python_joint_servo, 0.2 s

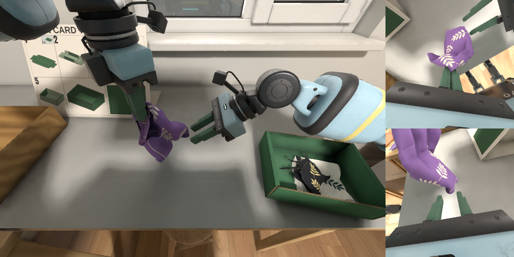R joints 117 39 -76 108 105 -54 -27, 506 -9 859, 0 76 -65, 100 0 1, 34. L joints 150 30 -85 103 115 -100 29, 462 103 966, -1 -2 -100, -74 -67 2, 2. Torso joints 247. Base. Head 0 46. Camera 242 0 1148, 70 0 -72, 0 -100 0
right.servo_j([2.044, 0.674, -1.327, 1.891, 1.837, -0.950, -0.466])
right.gripper.move(0.034)
left.servo_j([2.615, 0.519, -1.487, 1.803, 2.002, -1.746, 0.504])
left.gripper.move(0.002)
torso.move(0.247)
base.move(0.000, 0.000, 0.000)
head.move(-0.001, 0.799)

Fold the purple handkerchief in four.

right.servo_j([2.039, 0.647, -1.340, 1.883, 1.816, -0.929, -0.451])
left.servo_j([2.615, 0.519, -1.487, 1.803, 2.002, -1.746, 0.505])
left.gripper.move(0.000)
